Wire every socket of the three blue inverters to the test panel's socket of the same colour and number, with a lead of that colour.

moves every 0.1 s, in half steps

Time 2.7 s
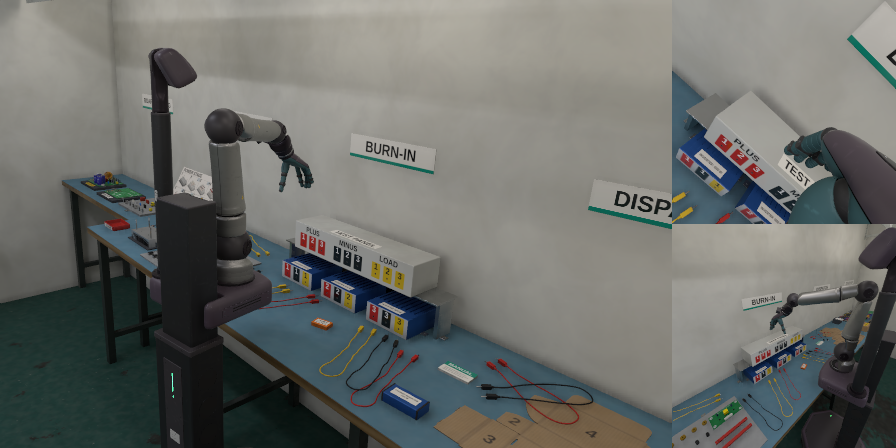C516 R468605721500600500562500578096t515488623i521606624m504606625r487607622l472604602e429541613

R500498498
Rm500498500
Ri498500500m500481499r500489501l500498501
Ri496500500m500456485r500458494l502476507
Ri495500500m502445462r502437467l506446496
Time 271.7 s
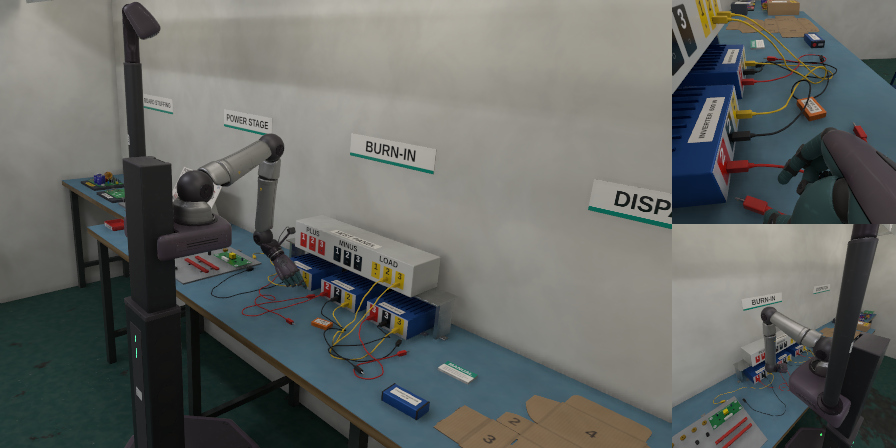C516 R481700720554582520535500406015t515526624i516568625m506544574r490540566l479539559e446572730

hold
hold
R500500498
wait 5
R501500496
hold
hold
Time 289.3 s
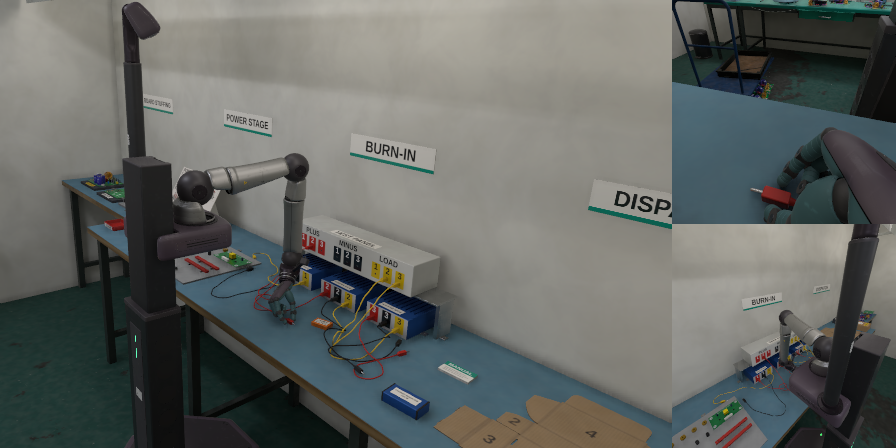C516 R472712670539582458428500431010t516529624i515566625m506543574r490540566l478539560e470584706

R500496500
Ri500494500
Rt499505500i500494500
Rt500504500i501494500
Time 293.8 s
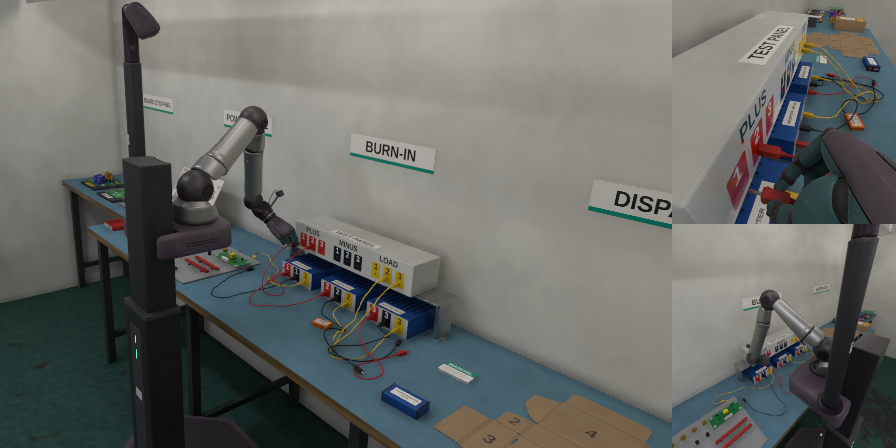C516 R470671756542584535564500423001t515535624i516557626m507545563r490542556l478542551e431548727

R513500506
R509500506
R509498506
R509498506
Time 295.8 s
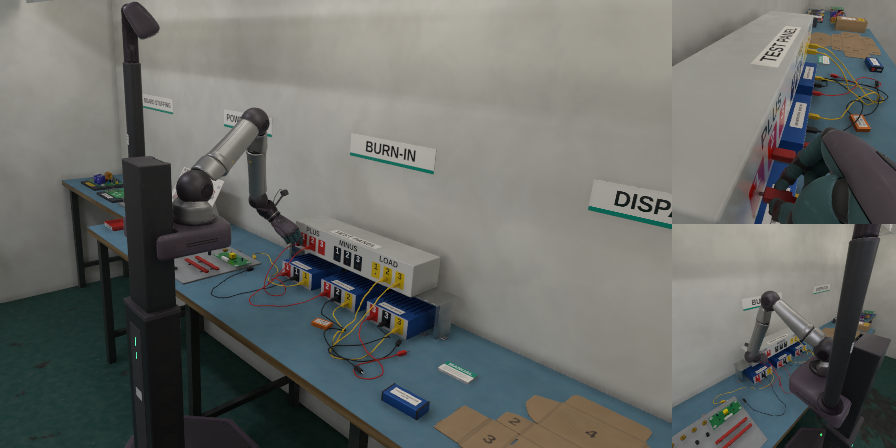C516 R473671759542584534563500422000t514537624i516558626m507545563r490543556l478542551e433550727

R510500514502506500500
R512500516502506500500
R514498516
R514498516502504498500
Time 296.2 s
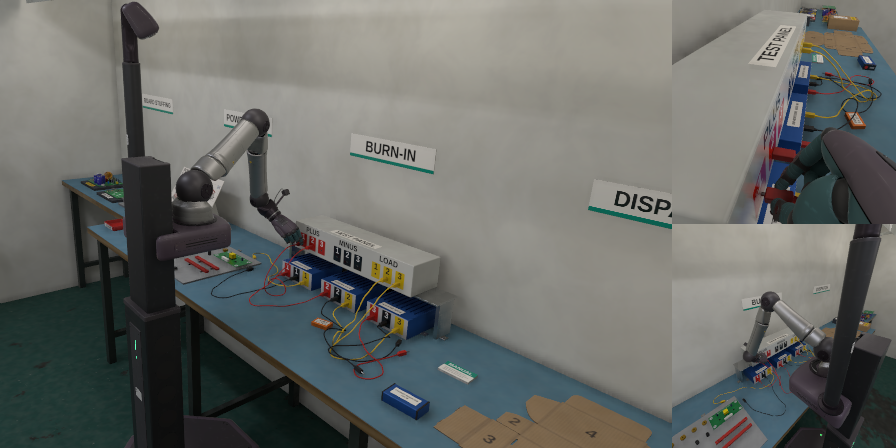C516 R474671760543584532559500420000t512538623i516558626m507545563r490543556l478542551e433551727

R512500514
Rt507530485i507465481
hold
hold
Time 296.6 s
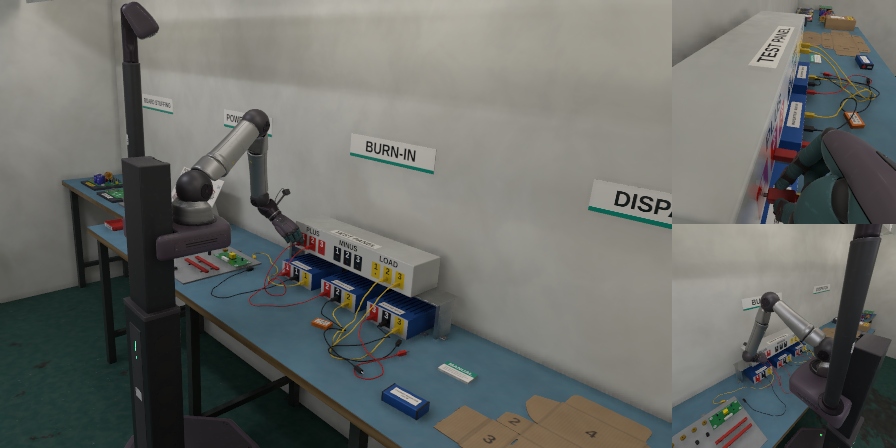C516 R474671760544584531558500419000t509539622i516559626m507545563r490543556l478542551e433551727

hold
R503500505t505516495i503481493
R498500500t501500500i500499500
R496502499t501498500i500502500
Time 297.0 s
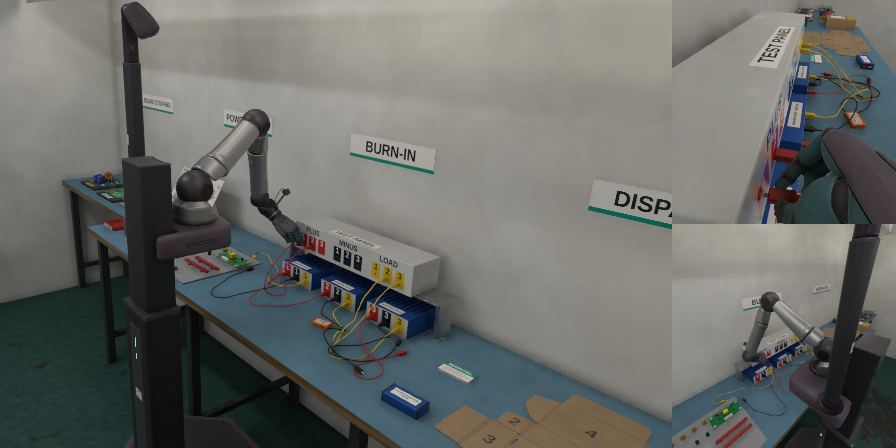C516 R474671761544584532558500419000t508538623i515561626m507545563r490543556l478542551e433551727

R494502497500496500500t501496500i500503500
R488504486502490498500t503494501i500504499m500500502r500499502l500499501
R480506474503484496500t504493501m500501504r500497503l501498505
R473508465505480497500t504496501m500500505r500498506l500499503
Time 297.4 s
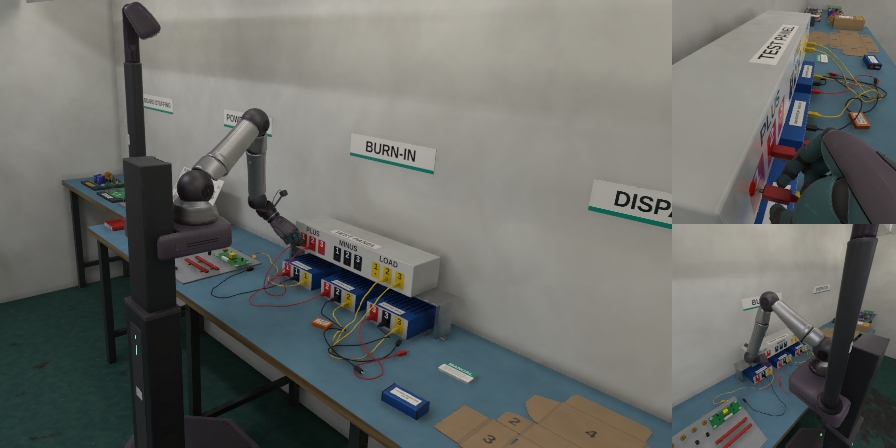C516 R472672759543583535563500422009t512531623i515565626m507545566r490540559l478540554e432550727

R473508467505480497500t503498501i499500500m500499507r500499504l501498506
R482506475503484496500i500499500
Rm500500502r500500502
R497500493t501500500i500499500m499500502r500500502l500500502
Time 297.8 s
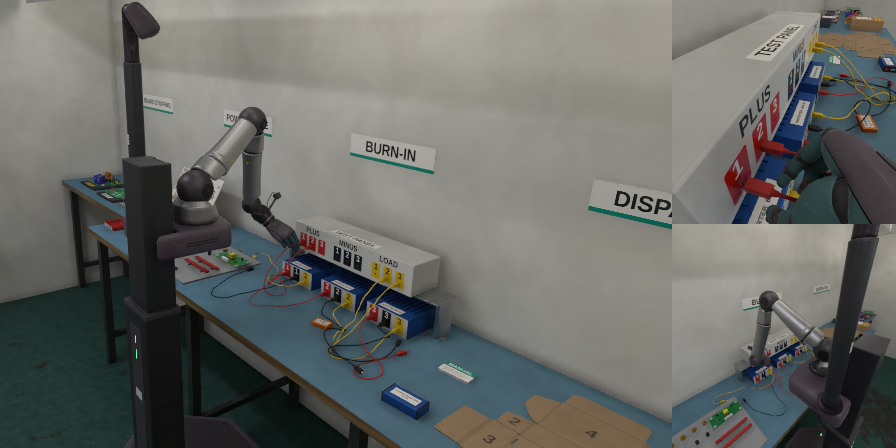C516 R469673756542582540569500428009t514530624i515565626m507544571r490540563l479539558e430549728

Rr500500502
Rm500499503r500500502
Rm500500502r500500502
Rt500504500i500494500r500500502
R500500498
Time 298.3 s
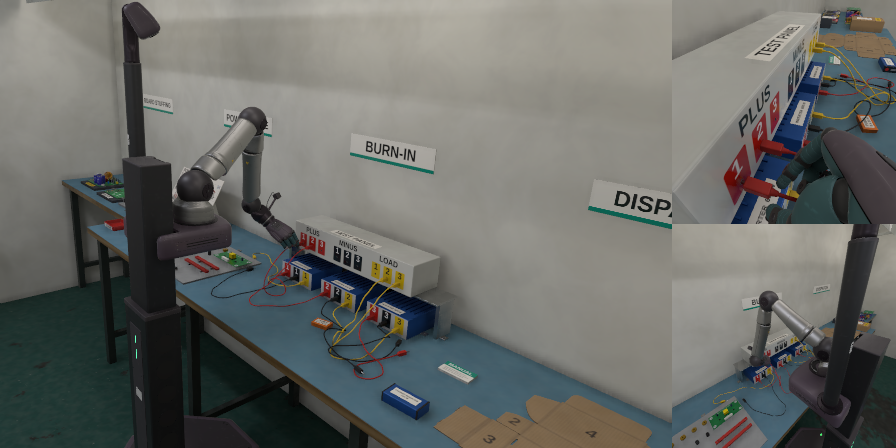C516 R469673756542582540569500428006t515532624i515561626m506544574r490540566l479539559e430549728

Rt500504500i501493499
Rt500504500i501493499
Rt500504500i501494500
Rt500504500i500497500
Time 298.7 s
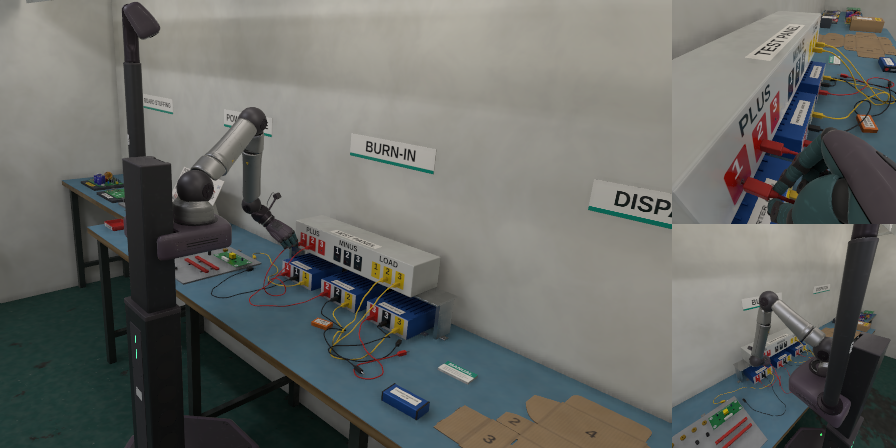C516 R469673756542582540569500428000t515536624i516555626m506544574r490540566l479539559e430549728

Rt500504500i500502500
Rt500505499i501493498
Rt502513495i503484494m500500497r500500498l500500498
Rt502520491i504476490r500500497l501500497
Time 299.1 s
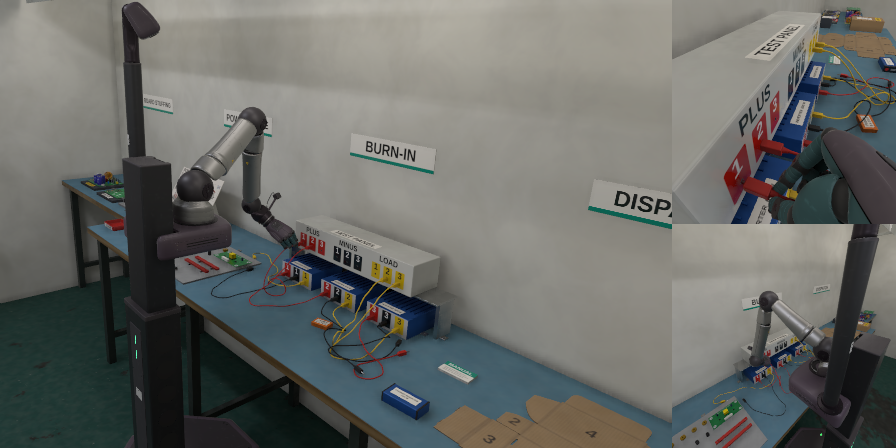C516 R469673756542582540569500428000t515538624i517554626m506544573r490540565l478539558e430549728

Rt503522491i505475489m500500497
Rm500500497r500500497l501501497
R502498500m500500497r500500497
R505498505m500500497l500500498
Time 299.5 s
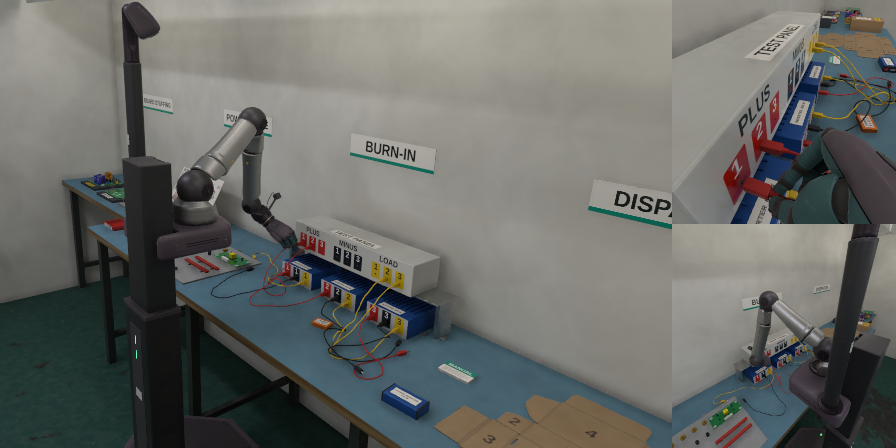C516 R469673756542582540569500428000t515539624i516553626m506544569r490540561l479540555e430549728

R509496510m500500497r500500497l500500498
R512496514
R516494517m500500497r500501497l500501498
R519494519
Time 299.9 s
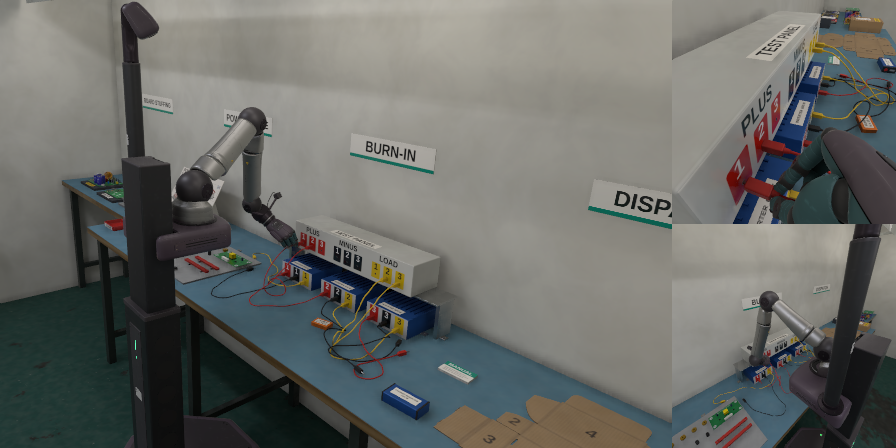C516 R469673756541582539569499428000t514539624i516554626m506544566r490540558l479540553e430550728

R522494524m500500497l500501498
R524496526m500501498r499501499
R520496526
hold
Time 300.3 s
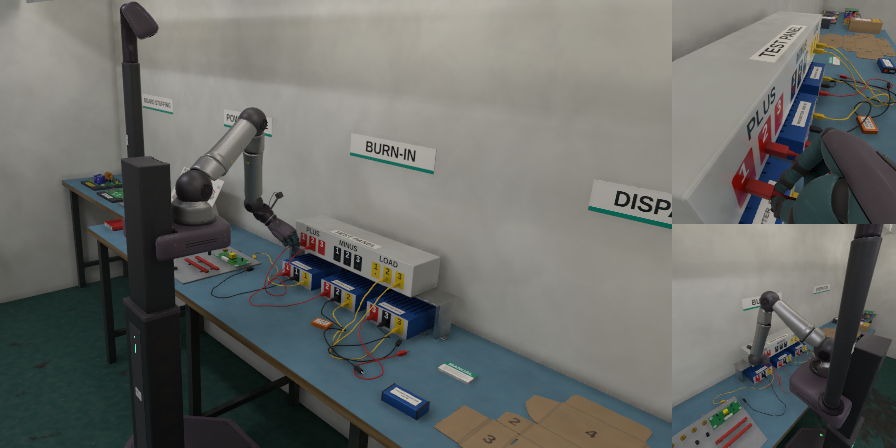C516 R471673757541583538569499427000t513540623i516554626m506545563r490541557l478541551e431550728

Ri505475488m500500499r500501499l500501500
hold
hold
R511496518t504517493i504477490m500500501r500501500
R504496511t504505498i502491496m500500502r500499502l500500502
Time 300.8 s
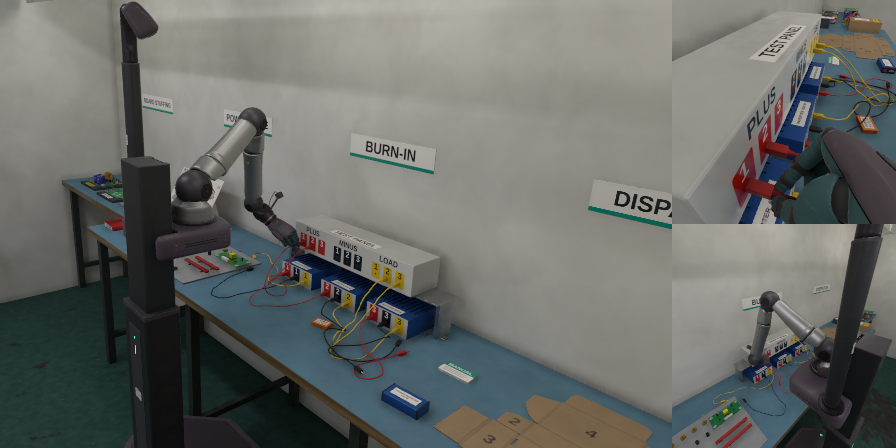C516 R470673757541583538569499427000t513540623i516555626m506545563r490542556l478542551e431550728

R499496506t503491501i500507499m500499506r500498507l501497505
R494496499t502485501i499512499m500499510r500498508l501497507
Rt502484501i499513499m500499508
R493494493t500491500i499510499m500500505r500501503l500500504
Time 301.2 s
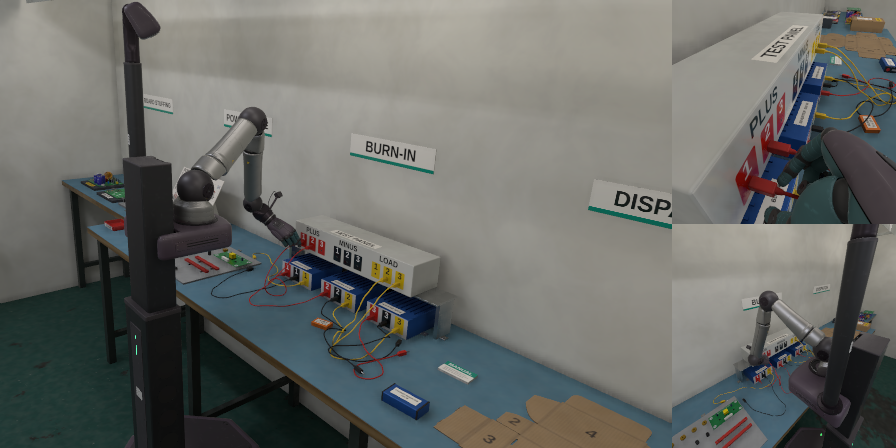C516 R470673758542582540569500428014t515526624i515567625m506544573r490540565l479539558e430549728

R486480484t500498500i500504500r500500502l500500502
R477464470i500500501m500500501
R464460446500504500500i500498500
R461468419500512500500i500498500
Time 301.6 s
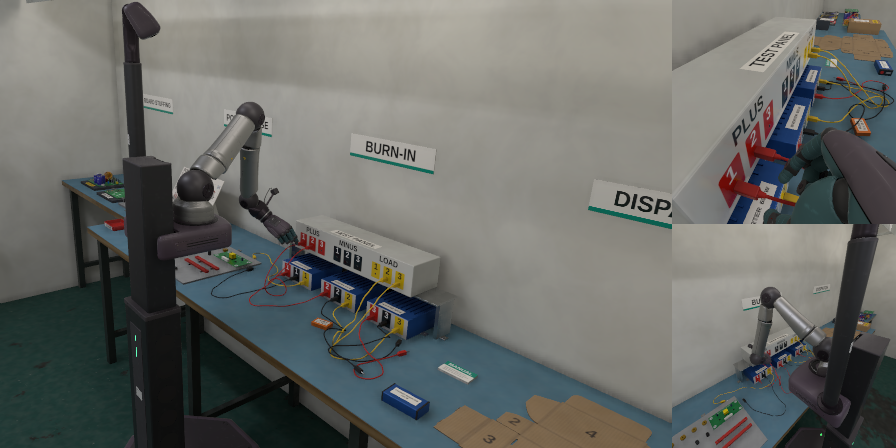C516 R466668752542582539569500427016t515526624i515569625m506544574r490540566l479539560e428545725

R481486394500524500500i500498500
R509502380500534500500
R537512372500542500500
R551516371500544500500
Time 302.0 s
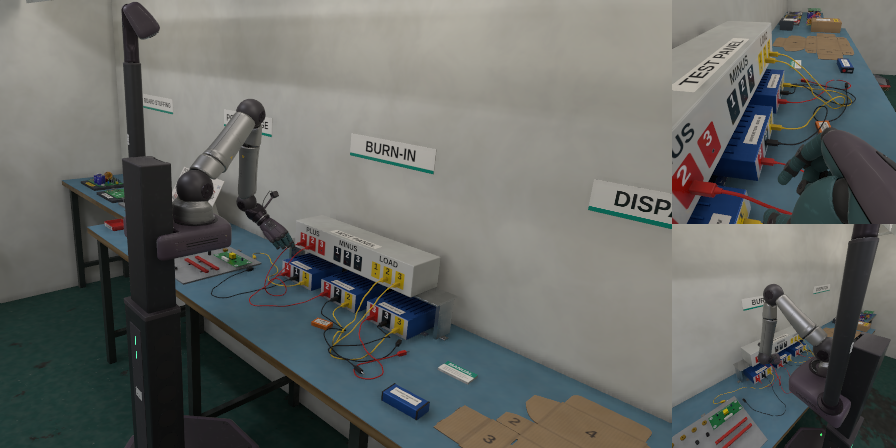C516 R467668733549582531554500416015t515526624i515568625m506544574r490540566l479539560e430542722

R555516371500546500500
R557518372500546500500
R555518373500548500500
R557518374500546500500
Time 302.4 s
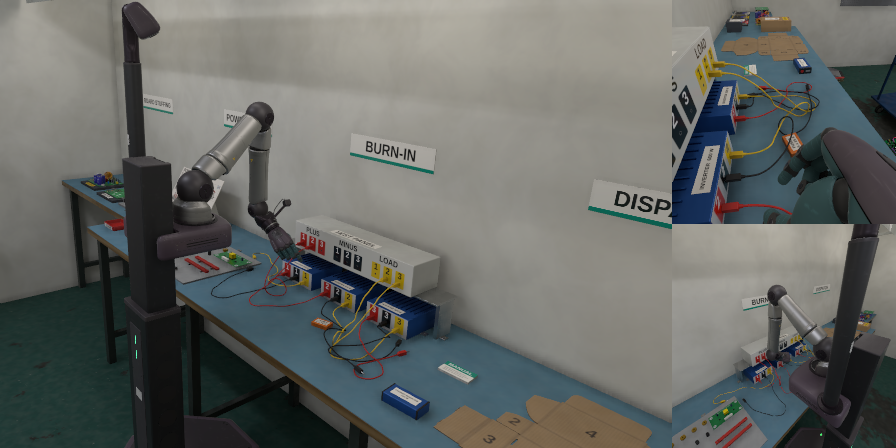C516 R477671712555582517530500405015t515526624i515568625m506544574r490540566l479539560e438544718

R557516374500546500500
R559518374500546500500
R559518374500548500500
R559518374500546500500
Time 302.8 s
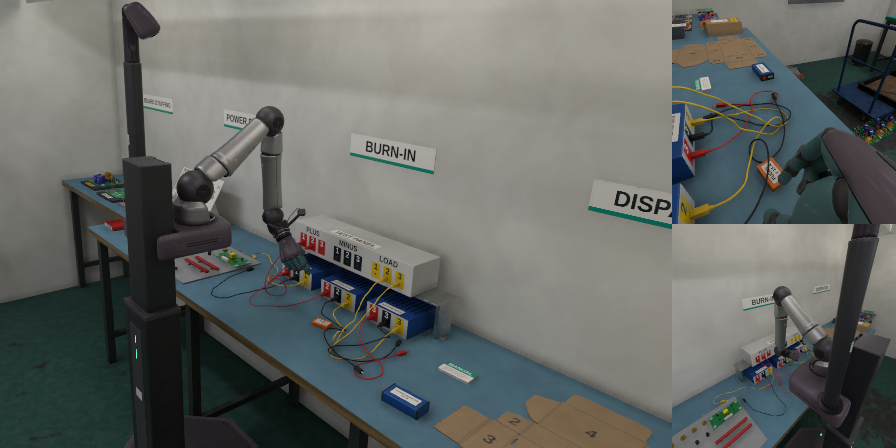C516 R487674690558582502503500400015t515526624i515568625m506544574r490540566l479539560e447546712

R559516374500546500500
R557516374500546500500
R557518374500546500500
R559518376500546500500
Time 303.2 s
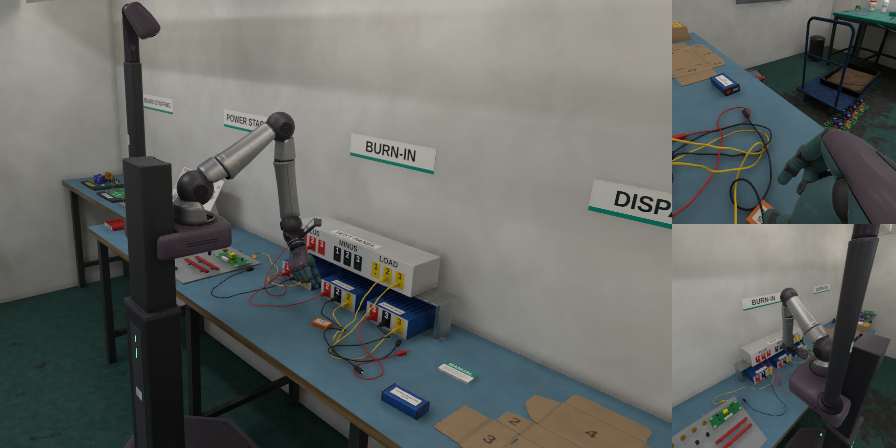C516 R497677669556582487477500403015t515526624i515568625m506544574r490540566l479539560e457550702

R559518374500546500500
R561516374500546500500
R559516374500548500500
R559516374500546500500
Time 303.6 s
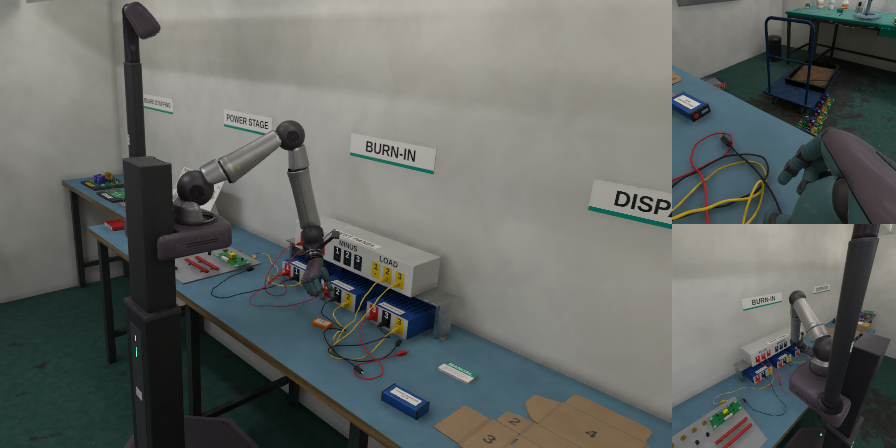C516 R507680648551582472452500412015t515526624i515568625m506544574r490540566l479539560e467555689

R559518376502546500500
R559518376500546500500
R561520376500546500500
R559526376500544500500
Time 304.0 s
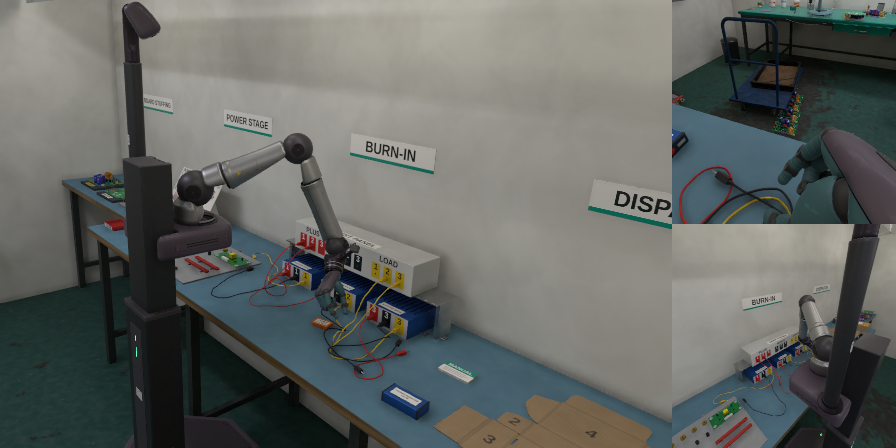C516 R517683627541582460431500428015t515526624i515568625m506544574r490540566l479539560e474563674

R555540385500540500500
R549556397500534500500
R539568419500524500500
R532572438500516498500
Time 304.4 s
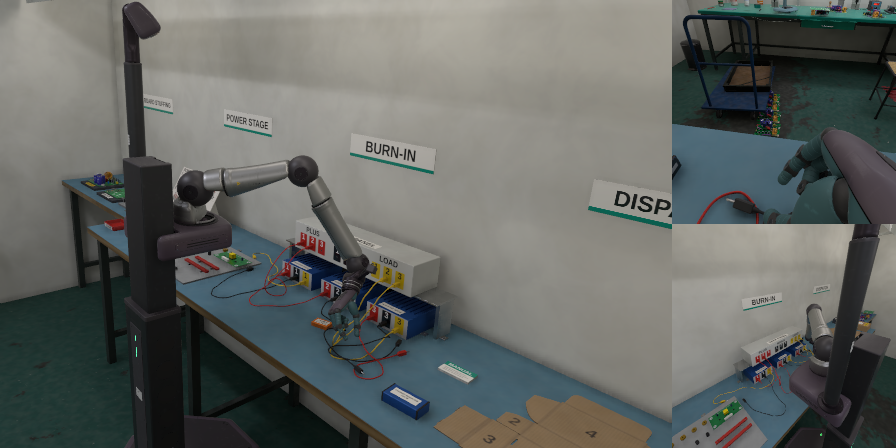C516 R525693610532582453418499442015t515526624i515568625m506544574r490540566l479539560e480578660

R521566459500508498500e512582478
R512556474
R506536487
hold
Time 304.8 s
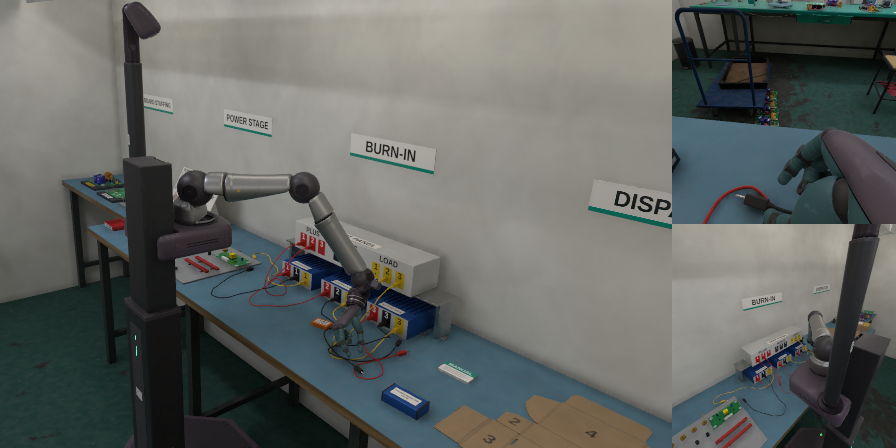C516 R527702605532582452417500445015t515526624i515568625m506544574r490540566l479539560e481590657

hold
hold
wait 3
R496496501
hold
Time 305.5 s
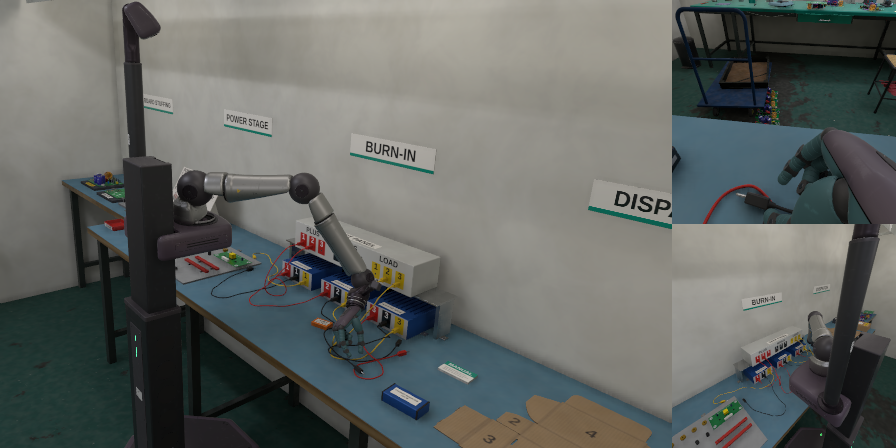C516 R527702605532582452417500444015t515526624i515568625m506544574r490540566l479539560e481591657

hold
hold
R491510503500498500500i500499500
R487520504500496500500t500506499i500493499m500500499r500500499l500500499
R483532505t500501500i500499500m500500501r500501500l501500500
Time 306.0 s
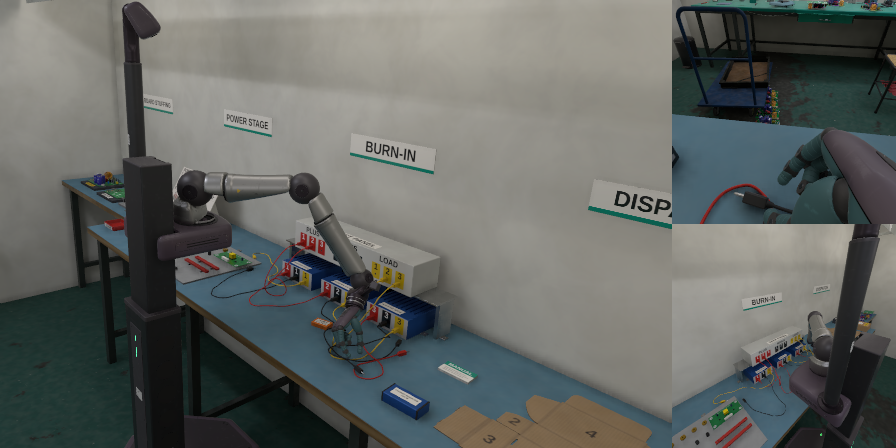C516 R526703606532582453417500444013t515527624i515566625m506544574r490540566l479539560e482591657

R485534504500496500500t501509498i501491498m500500499r500500499l500500499
R489538502t500499500i500502500m500500501r500500501l500500501
R494536499
R502526490t499496501
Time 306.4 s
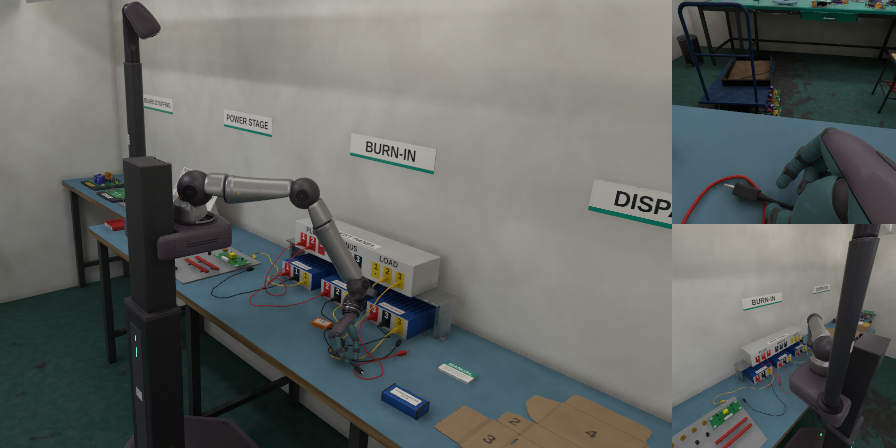C516 R525710606533582453418500442009t515530624i516564625m506544574r490540566l478539560e482596657

R511514480
R517504470
R519500469
R519502469
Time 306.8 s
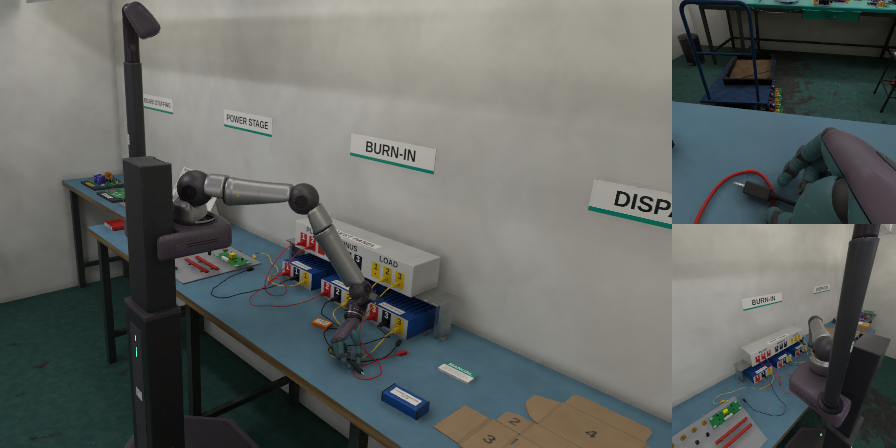C516 R527711603533582453418500442012t514528624i515566625m506544575r490540566l478539560e481599655

R517504472t502500500
R511504480t504499501
R506504487t504499501
Rt505498501
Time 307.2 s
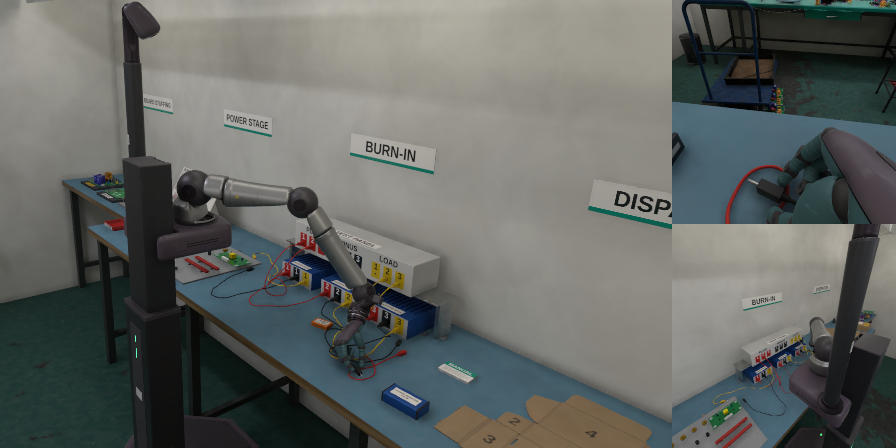C516 R530711600533582454418500442010t512529624i515566625m506544575r490540567l478539560e481601653

Rt505498501
Rt505498501
hold
Rt504498501
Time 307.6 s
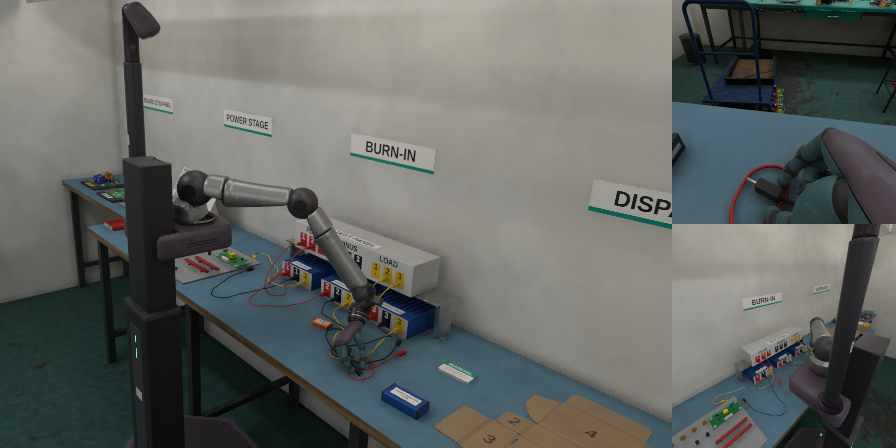C516 R530712599533582454418500442011t516528624i515566625m506544575r490540567l478539560e481602653

Rt503498501
Rt501504500i500497500
R498498498t499505500
R498496498t499506500i500496501
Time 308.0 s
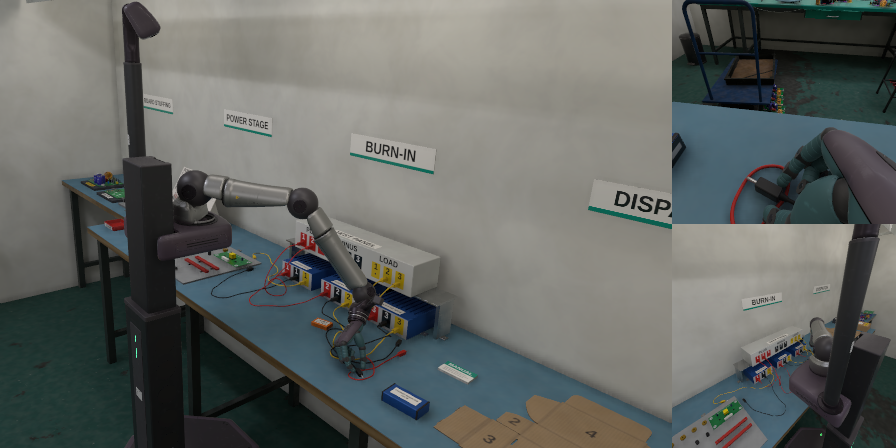C516 R530712599533582453418500442010t516529625i516564625m506544575r490540567l478539560e481602653

Rt499506499i500496500
Rt499507499i500495500
Rt499507499i500498499
R496498501
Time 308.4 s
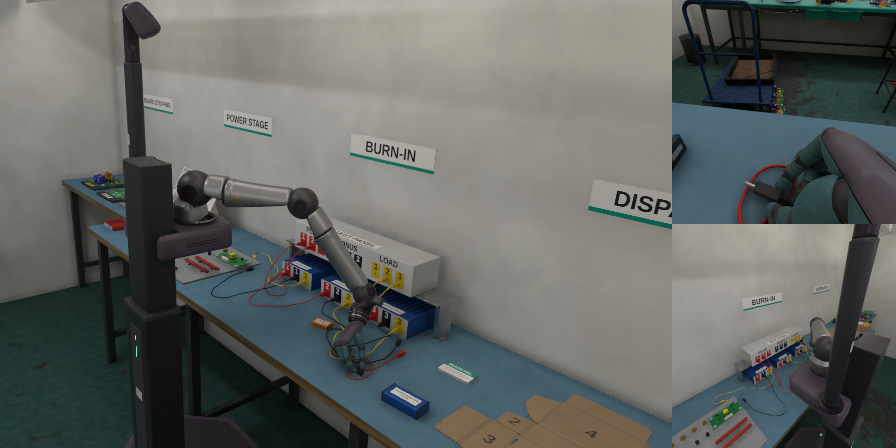C516 R530711599533582453418500442004t515532625i516560626m506544575r490540567l478539560e481602652

R490498511t500507499
R482498521t500504499
R472496538t500508497i501494498m500500499r500500499l501500499
R464494549t501513495i502487496m500500497r500500497l501500497e504468535
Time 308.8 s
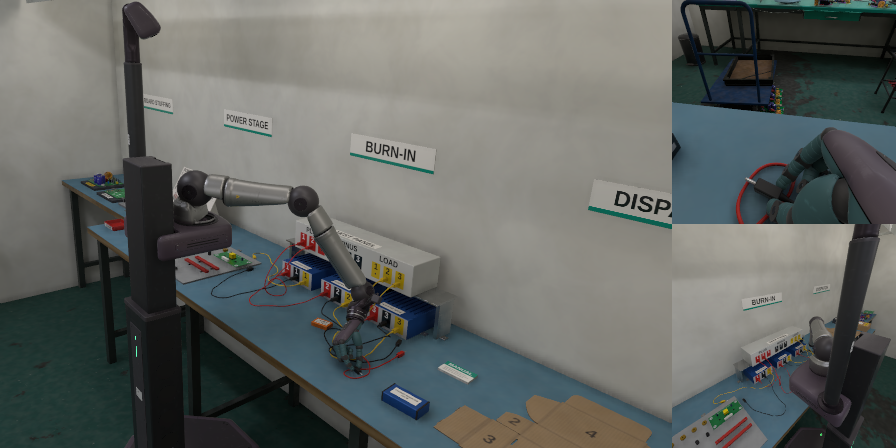C516 R528711602533582453418500442002t516536625i515561625m506544575r490540566l479539560e481600654

R464480549t501517493i503483494
R469466540m500500497r500500497l501500497
R480456525m500500497r500500497l501500497
R488456514t502515495m500500497r500500497
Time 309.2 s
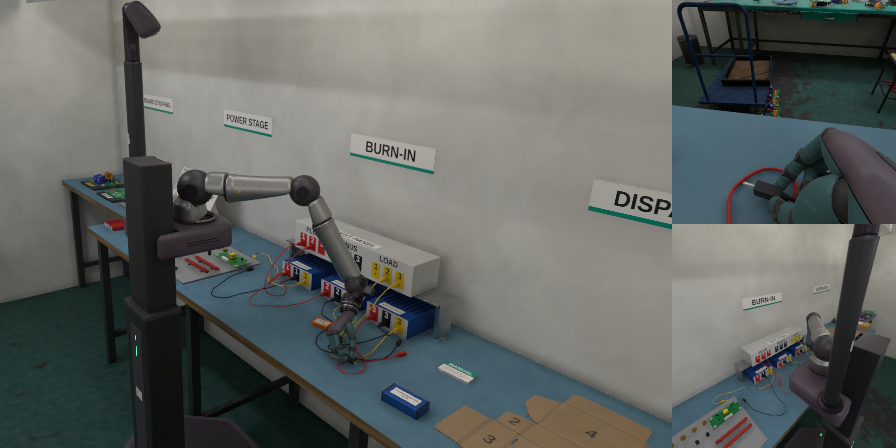C516 R523707609533582453418500442000t515538623i516560625m507544571r490540562l479539556e482592659

R493468507m500500497r500500497l500500498
Rm500500497r500500497l500500498
hold
Rm500500497r500501497l500501498
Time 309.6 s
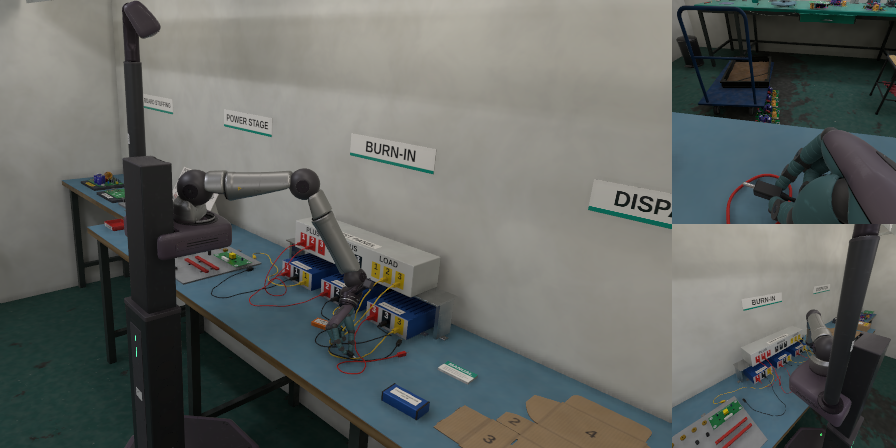C516 R522703610533582453418500442000t515538624i516560625m507544567r490540559l479539554e481588660

hold
Rm500500497
R493504507m500500497r499501499l500501499
R485512518
R477520529
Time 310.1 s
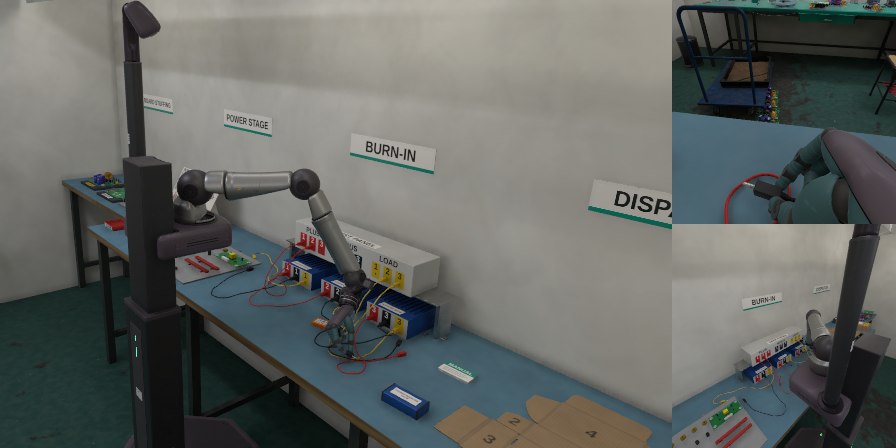C516 R522704610533582453418500442000t515538624i516560625m507544563r490541557l479541552e482588660

R474526534m500501500r500501499l500501499
R477530529
R485530520
R490524511
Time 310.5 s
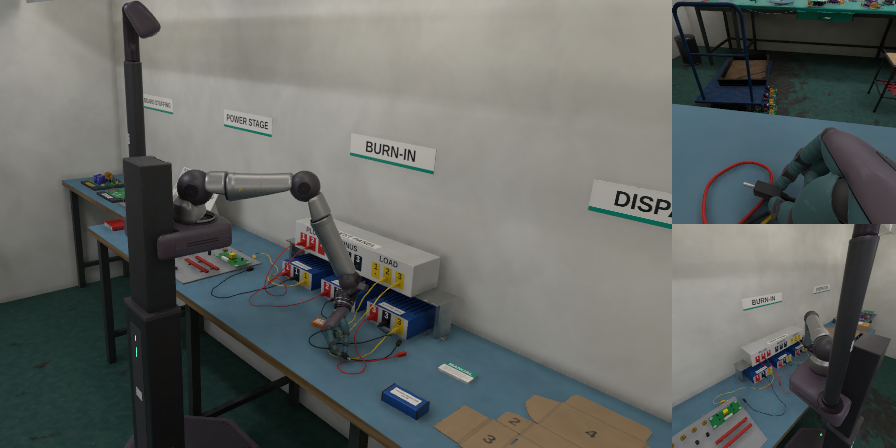C516 R518709615533582453418500442000t515538624i516560625m507545563r490542556l478542551e482591663

hold
hold
hold
Rt501511496i502487496r500501500
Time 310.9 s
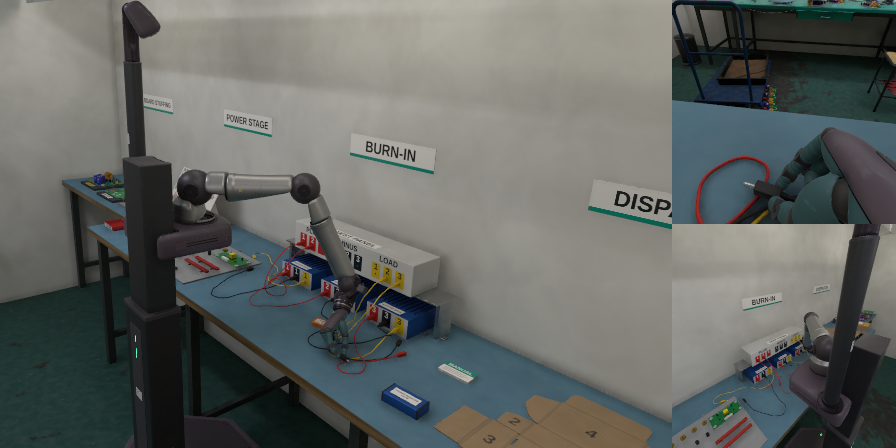C516 R518710616533582453418500442000t515538624i516561625m507545563r490542556l478542551e482592663

Rt500504499i500496499
Rt500499500i500501500r500499500
Rt500496500i500503500r500499500
Rt500494500i500504500
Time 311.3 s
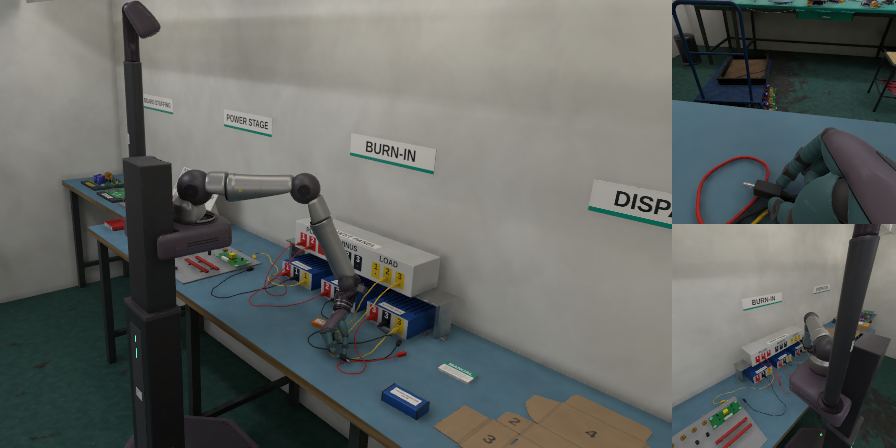C516 R518711616533582453418500442003t515537624i516563626m507545563r490542556l478542551e482592663

Rt500489500i500507499m500498503r500499504l500498504
Ri499504500m500498507l500499503
Rt500494501m500499509r500499507l501498506
Rl500500503
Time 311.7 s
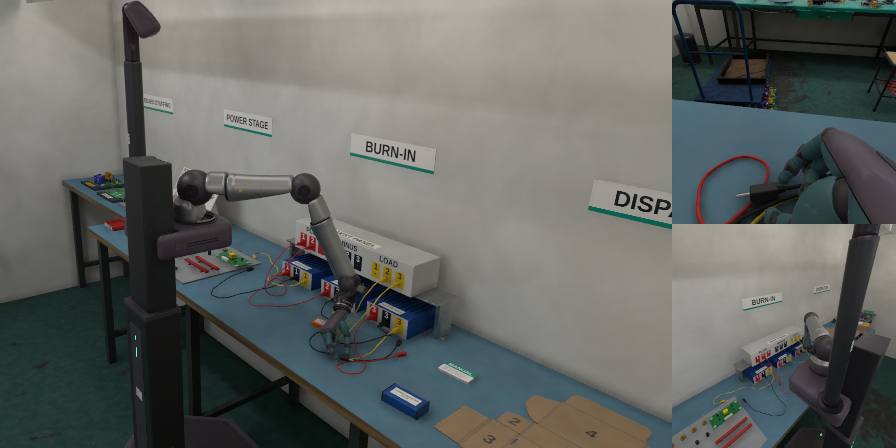C516 R518711616533582453418500442014t515526624i515569625m507543569r490541561l478540554e482593663

Ri500499500m500500502r500500504l500500503
Rm499500502r500500502l500500502
Rm499500502r500500502
R498496500
R496484501r500500501l501500501
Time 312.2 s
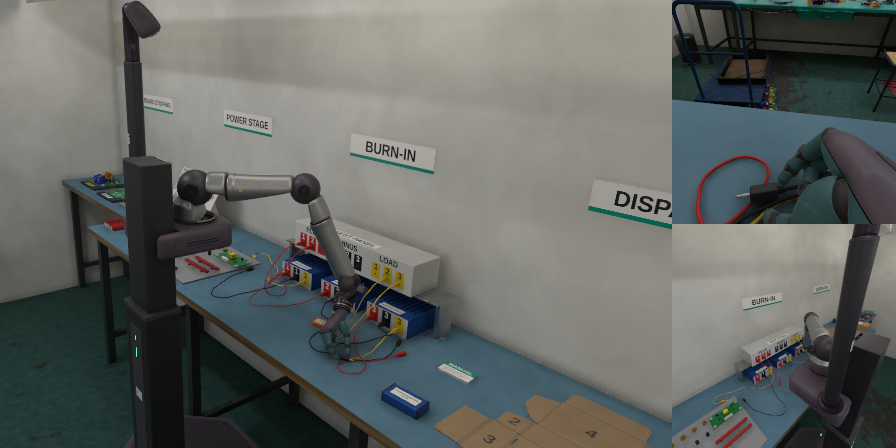C516 R518711616533582453418500442015t515526625i515568625m506543574r490540565l478540558e482592663

R493468505
R488458514
R480456523500498500500l500499501e494452525
R477464529e494460525
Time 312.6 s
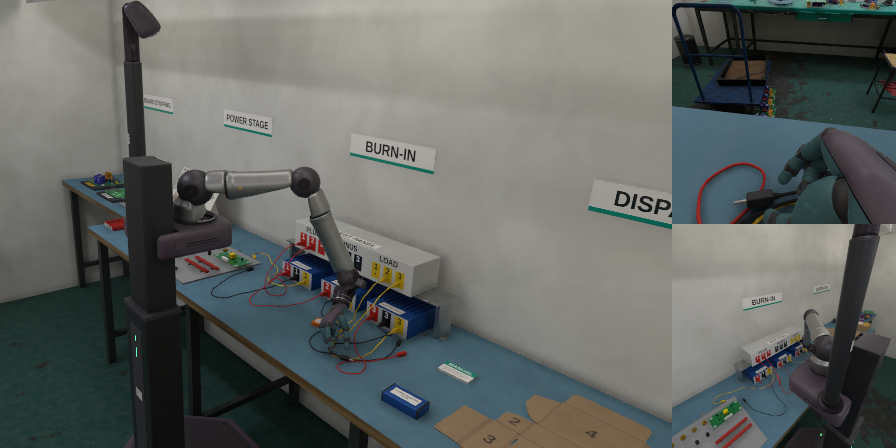C516 R517705618533582453418500442015t515526625i515568625m506543574r490540566l479539559e481586665

R477472527e494468525
R485484518
R490492509
hold
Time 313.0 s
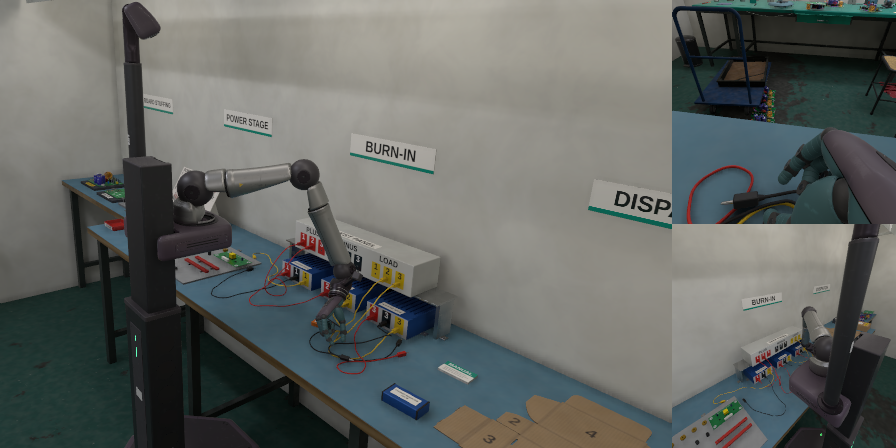C516 R514702621533582454419500442015t515526625i515568625m506543574r490540566l479539560e481582668

hold
hold
R490486513
R480474525
R472462538
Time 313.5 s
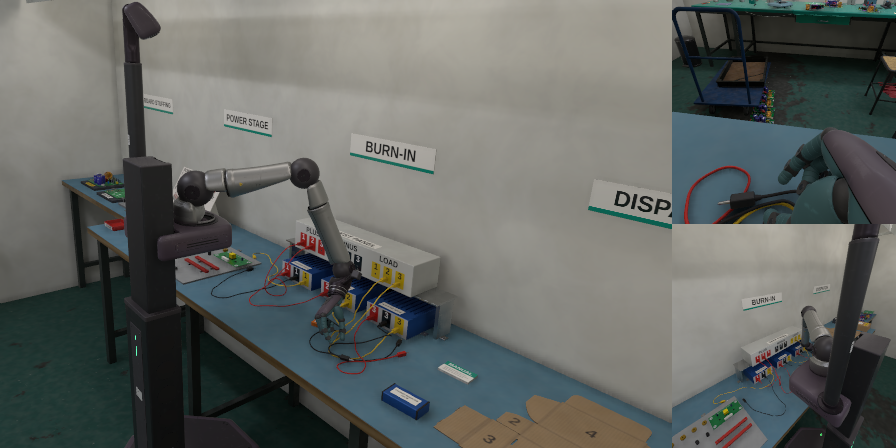C516 R513700623533582454419500442015t515526625i515568625m506543574r490540566l479539560e480580669

R467458541
R470462538
R474470532
R485480520
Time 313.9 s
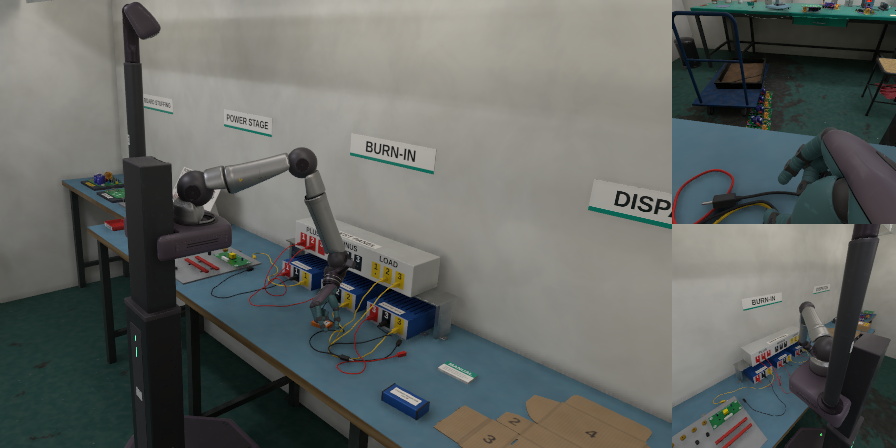C516 R508694629533582454419500441015t515526625i515568625m506543574r490540566l479539560e478573672

hold
hold
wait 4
R496500497
hold
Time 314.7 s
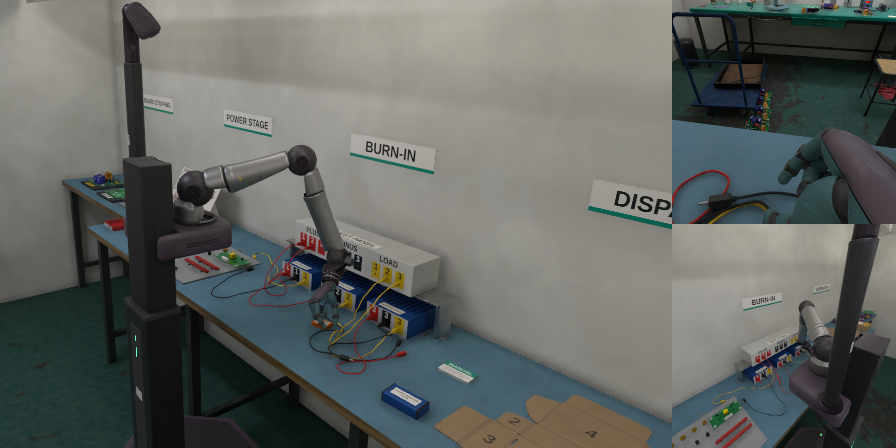C516 R507693630533582454419500442015t515526625i515568625m506543574r490540566l479539560e478572673

hold
R498500500
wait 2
R502506488500488500500
R506514473500476500500
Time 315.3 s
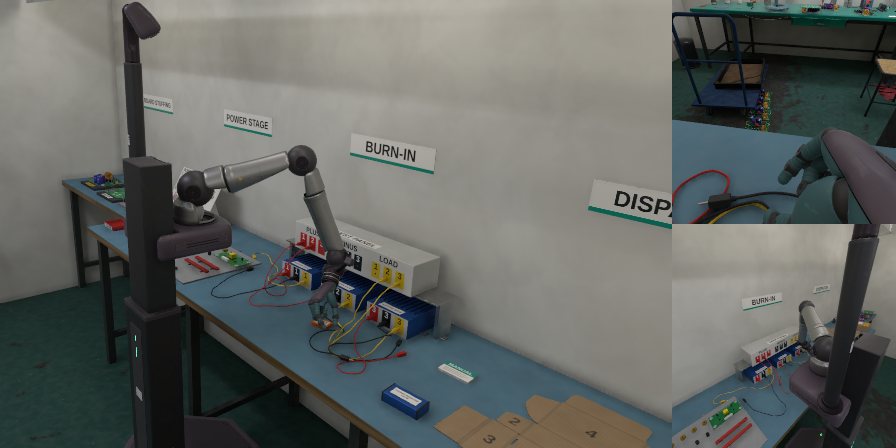C516 R508693630534582454419500441015t515526625i515568625m506543574r490540566l479539560e478572673

R514524454498462498500
R517528444500452498500
R520528442500450498500
R517526446500452500500
